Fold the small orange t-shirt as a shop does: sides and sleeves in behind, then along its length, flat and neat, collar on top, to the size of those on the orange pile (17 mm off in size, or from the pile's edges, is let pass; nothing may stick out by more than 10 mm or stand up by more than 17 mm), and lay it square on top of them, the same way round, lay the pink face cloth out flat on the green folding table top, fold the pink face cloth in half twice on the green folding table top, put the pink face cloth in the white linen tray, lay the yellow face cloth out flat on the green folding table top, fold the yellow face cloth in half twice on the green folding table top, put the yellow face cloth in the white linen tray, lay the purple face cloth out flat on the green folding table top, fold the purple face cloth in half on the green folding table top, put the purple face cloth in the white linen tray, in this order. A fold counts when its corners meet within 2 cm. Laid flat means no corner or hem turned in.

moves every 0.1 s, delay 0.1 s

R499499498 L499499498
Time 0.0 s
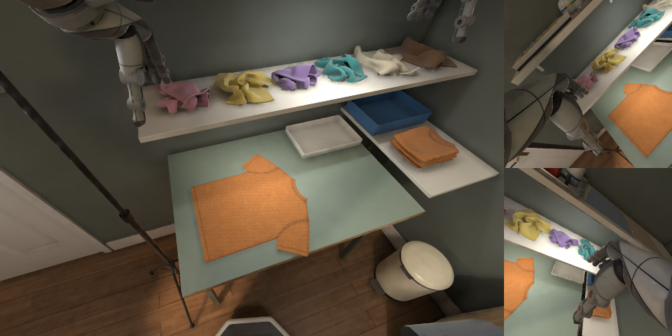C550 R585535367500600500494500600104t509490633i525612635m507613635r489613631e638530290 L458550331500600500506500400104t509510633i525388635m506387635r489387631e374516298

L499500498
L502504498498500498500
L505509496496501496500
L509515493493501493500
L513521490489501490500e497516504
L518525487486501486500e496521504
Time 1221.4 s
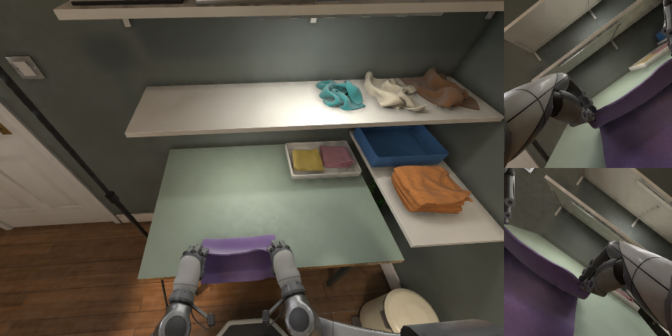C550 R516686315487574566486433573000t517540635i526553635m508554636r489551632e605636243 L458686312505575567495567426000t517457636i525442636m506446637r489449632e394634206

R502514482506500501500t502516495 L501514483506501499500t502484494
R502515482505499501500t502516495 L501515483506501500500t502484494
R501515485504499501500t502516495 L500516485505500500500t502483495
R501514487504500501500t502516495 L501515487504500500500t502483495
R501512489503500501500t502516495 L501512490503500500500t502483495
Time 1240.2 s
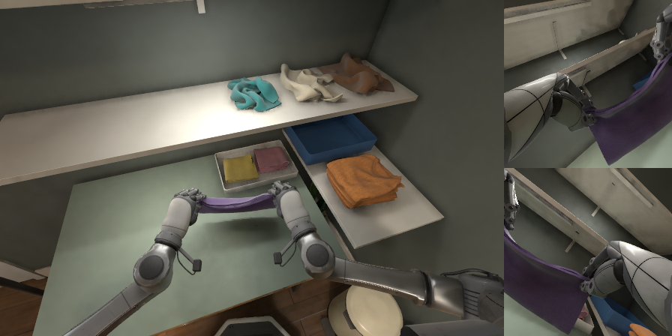C550 R516644345475562575481421559003t517539635i525557636m508559637r489552632e616624266 L459644340517562577487579440002t516463635i525444636m507446637r489449632e385632225

R509500519501504500500t502518494 L510500514t502482494
R508500519500504500500t502518494e498498510 L509499513t502482494
R508500519500504500500t502518494e498497511 L509499513t502482494
R507499519501503500500t502518494 L509500514t502482494
R507499520501504500500t502518494 L508500515501501500500t502482494e506503518
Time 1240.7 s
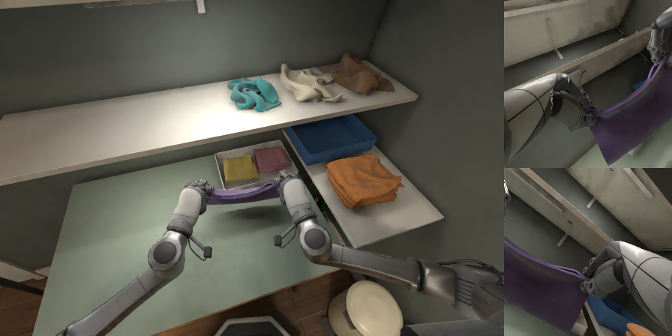C550 R521644356481561577485421559003t517539635i525557636m508559637r489552632e615623271 L464644348517561577487579440002t516463635i525444636m507446637r489449632e391636233

R507500519500504500500t502518494 L508500515t502482494e505502518
R507501519500504500500t502518494 L508500515t502482494e507502517
R507500520501503500500t502518494 L508500514t502482494e508503516
R507500519501503500500t502518494 L508500515t502482494
R506500519500504500500t502518494 L507500515t502482494
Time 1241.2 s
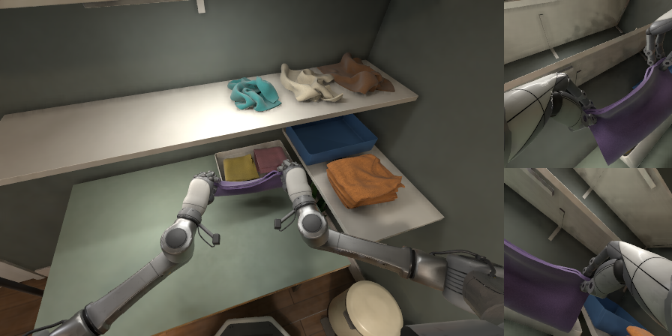C550 R525645367486560578489420559003t517539635i525557636m508559637r489552632e613623275 L469645357517560578487580441002t516463635i525444636m507446637r489449632e395637242

R506499520500504500500t502518494 L507500515t502482494
R506500520501504500500t502518494 L507500515501501500500t502482494
R507501519501504500500t502518494e494498511 L508500516t502482494
R508500520500504500500t502518494 L509501516t502482494
R508500521500504500500t502518494 L510501517t502482494
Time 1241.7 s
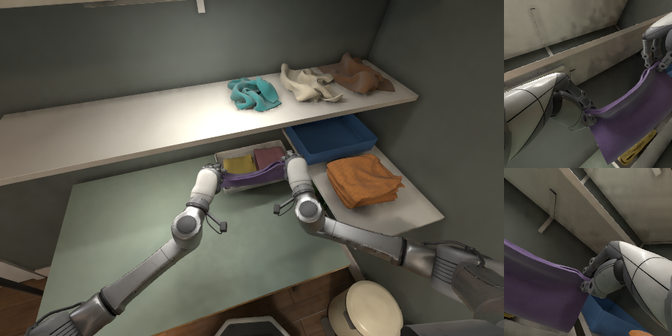C550 R529645380492560580494420559003t517539635i525557636m508559637r489552632e609623280 L474645367518560578486580442002t516463635i525444636m507446637r489449632e400638250

R508501520501504500500t502518494 L509501517t502482494
R508500520501504500500t502518494 L509500517501501500500t502482494e508498520
R508500520500504500500t502518494 L508500517t502482494e507497520
R506500521500504500500t502518494 L507501517t502482494e509497519
R505500521501503500500t502518494 L506501517t502482494e509497518
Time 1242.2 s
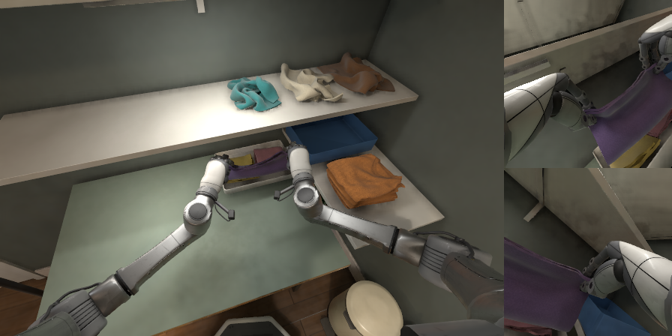C550 R534646392497559580498420559003t517539635i525557636m508559637r489552632e606622285 L479646377519559578486581443002t516463635i525444636m507446637r489449632e405638259

R504501520501503500500t502518494 L505501517t502482494
R502501519t502518494 L503500517t502482494
R499500519500502500500t502518494 L501500517t502482494
R497500518t502518494e488496516 L498500517t502482494
R496500519t502518494 L495500517t502482494
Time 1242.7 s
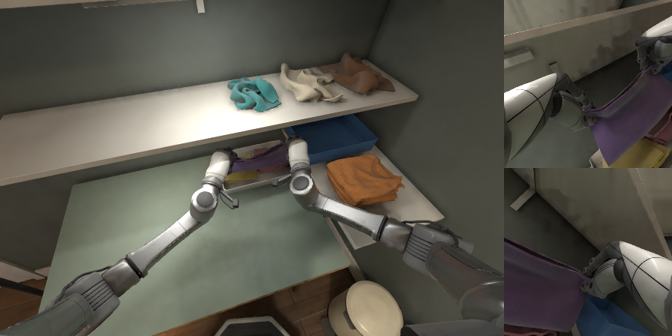C550 R535647403501559581501419559003t517539635i525557636m508559637r489552632e600622291 L481647386519559578486581442002t516463635i525444636m507446637r489449632e410637268

R494500519t502518494 L494500517t502482494
R494499517t502518494 L494500517t502482494
R496499510t502518494 L495500510t502482494
Rt502518494 Lt502482494
R500498498t502518494 Lt502482494
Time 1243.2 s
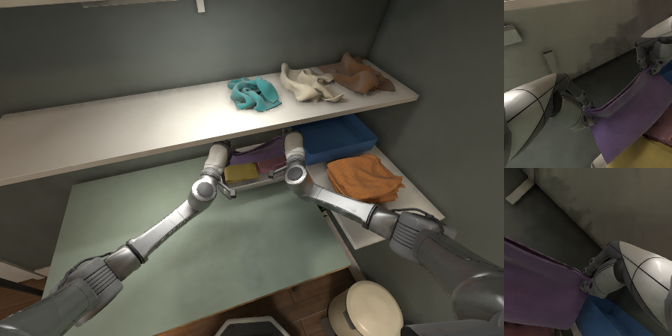C550 R533648412501559581501419559003t517539635i525557636m508559637r489552632e594620297 L478648395519559578486581442002t516463635i525444636m507446637r489449632e410633274

Rt502518494 Lt502482494
Rt502518494 Lt502482494
Rt502518494 Lt502482494
Rt502518494 L500499500t502482494
Rt502518494 Lt502482494
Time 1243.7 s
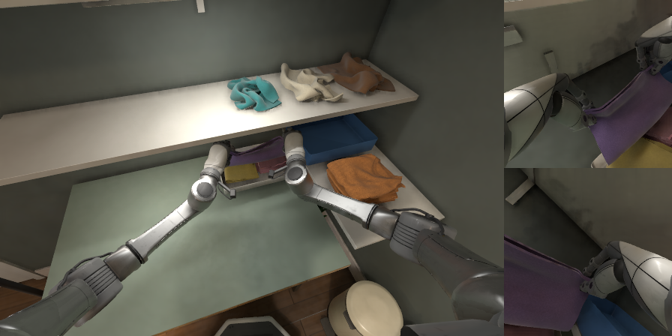C550 R533648412501559581501419559003t517539635i525557636m508559637r489552632e594620297 L478648395519559578486581442002t516463635i525444636m507446637r489449632e410633274

Rt502518494 Lt502482494
Rt502518494 Lt502482494
Rt502518494 Lt502482494
Rt502518494 Lt502482494
Rt502518494 Lt502482494
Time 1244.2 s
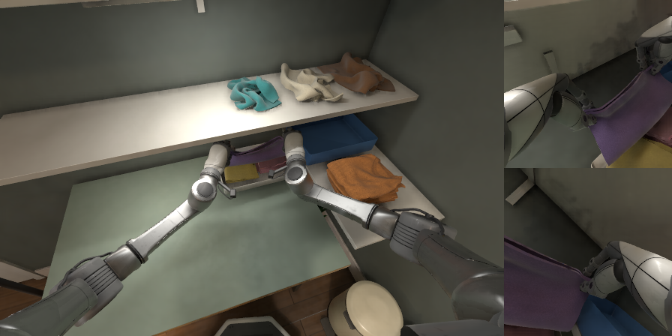C550 R533648412501559581501419559003t517539635i525557636m508559637r489552632e594620297 L478648395519559578486581442002t516463635i525444636m507446637r489449632e410633275

Rt502518494 Lt502482494
R498499504t502518494 L499499504t502482494
R496500513t502518494 L496499513t502482494
R494500519t502518494 L493500519t502482494
R492500521t502518494 L492500521t502482494
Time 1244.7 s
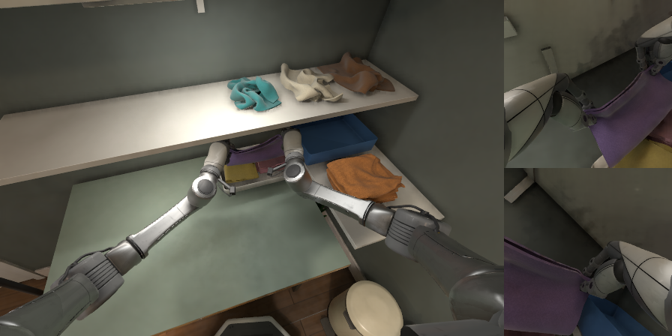C550 R532648417501559581501419559003t517539635i525557636m508559637r489552632e592619300 L477648400519559578486581443002t516463635i525444636m507446637r489449632e410632277

R492500520t502518494 L492500521t502482494
R494501519t502518494 L493500520t502482494
R494502520t502518494 L493502520t502482494
R493503521t502518494 L493504521500501500500t502482494
R494506519t502518494 L493506519t502482494
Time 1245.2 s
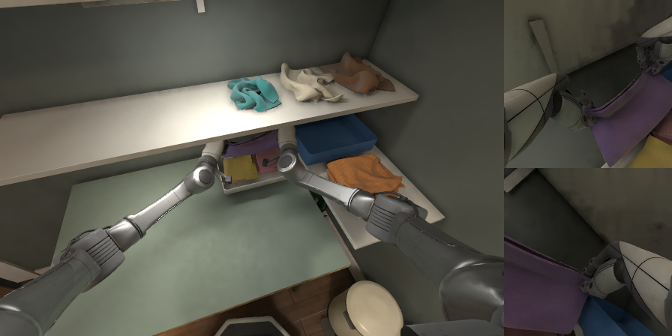C550 R528649427501559581501419559003t517539635i525557636m508559637r489552632e582616307 L474649410519559579486581443002t516463635i525444636m507446637r489449632e410625288

R495509512t502518494 L495509513500500500500t502482494
R498512504t502518494 L498513504t502482494
R501516497t502518494 L501516497t502482494
R502517490t502518494 L503517491t502482494
R504516485499500500500t502518494 L505515486499500500500t502482494
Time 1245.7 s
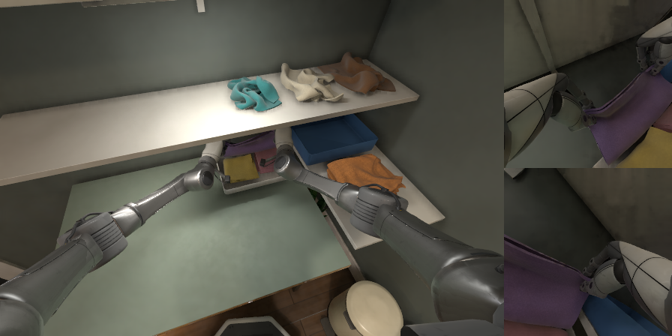C550 R527656433501559581501419559003t517539635i525557636m508559637r489552632e573615311 L472656416519559579486581443002t516463635i525444636m507446637r489449632e412619295

R506514483498500500500t502518494 L505514482498500500500t502482494
R506512482t502518494 L505513481498500501500t502482494
R506512481498500500500t502518494 L506512481498500501500t502482494
R505512482498500500500t502518494e507504493 L506511482t502482494
R505512482498500500500t502518494 L506512482498500500500t502482494
